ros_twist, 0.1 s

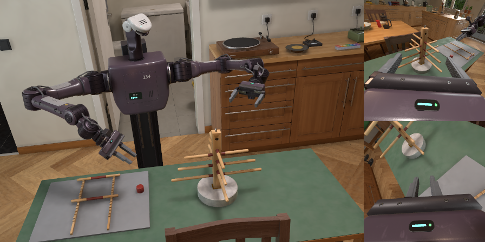R 539 -96 959, 25 71 -66, 73 -58 -35, 26. L 430 428 1080, 70 -68 -23, -69 -72 0, 110. Base. Camera 1688 -64 1732, -87 14 -48, 20 98 -7

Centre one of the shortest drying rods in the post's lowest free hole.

right_twist: {linear: {x: -0.006, y: -0.269, z: -0.094}, angular: {x: -0.33, y: -0.35, z: 0.77}}
right_gripper: {position: 0.026}
left_twist: {linear: {x: 0.000, y: 0.000, z: 0.000}, angular: {x: 0.00, y: 0.00, z: 0.00}}
left_gripper: {position: 0.110}
cmd_vel: {linear: {x: 0.000, y: 0.000}, angular: {z: 0.00}}
